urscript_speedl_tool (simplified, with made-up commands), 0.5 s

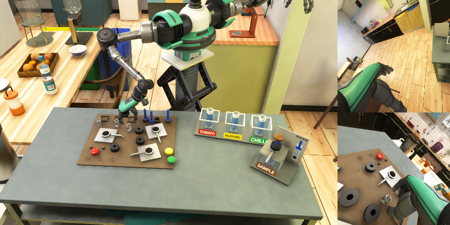R -213 917 1044, 1 100 0, -98 1 -20, 28, tips 15 17 124, 15 76 125, 6 43 74, -10 41 66, -21 39 60. L 676 520 1492, 0 100 0, -65 0 76, 96, tips 15 12 123, 21 -106 124, 4 -106 125, -13 -107 122, -28 -104 102. Base. Camera 985, -1 64 77, 100 1 0

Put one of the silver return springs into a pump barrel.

right: speedl(in_tool([0.002, 0.004, 0.041, -0.01, -0.01, 0.01]), a=5)
right: rq_move(217)
right: set_thumb([0.000, 0.013, 0.000])
right: set_index([0.000, -0.015, 0.000])
right: set_middle([0.000, 0.000, 0.000])
right: set_ring([0.000, 0.000, 0.000])
right: set_little([0.000, 0.000, 0.000])
left: speedl(in_tool([0.000, 0.000, 0.000, 0.00, 0.00, 0.00]), a=5)
left: rq_move(0)
left: set_thumb([0.000, 0.000, 0.000])
left: set_index([0.000, 0.000, 0.000])
left: set_middle([0.000, 0.000, 0.000])
left: set_ring([0.000, 0.000, 0.000])
left: set_little([0.000, 0.000, 0.000])
set_base([0.000, 0.000, 0.000])
